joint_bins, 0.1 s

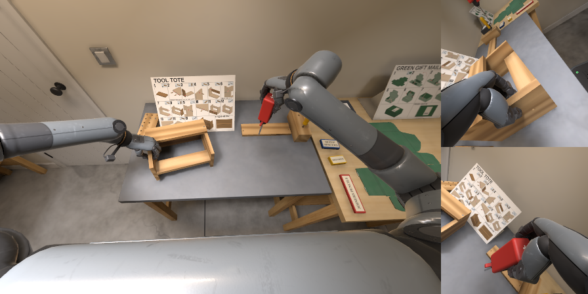R joints 22 55 -25 126 42 -76 35, 557 -192 359, 2 0 -100, 96 28 2, 35, tips 7 20 122, 26 71 124, 6 72 124, -14 43 57. L joints 60 75 -94 99 119 -31 -63, 494 292 130, -3 10 -99, -28 95 10, 10, tips 17 -36 123, 25 -62 124, 6 -63 124, -14 -63 121. Torso joints 922. Base. Head -2 58. Camera 123 -2 782, 53 -2 -85, -4 -100 0

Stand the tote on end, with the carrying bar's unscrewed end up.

129 128 127 127 128 128 128 54 128 128 128 128 128 128 128 128 128 128 128 128 140 130 121 137 110 121 151 0 128 128 128 128 128 128 128 128 128 128 128 128 128 128 128 128 128 128
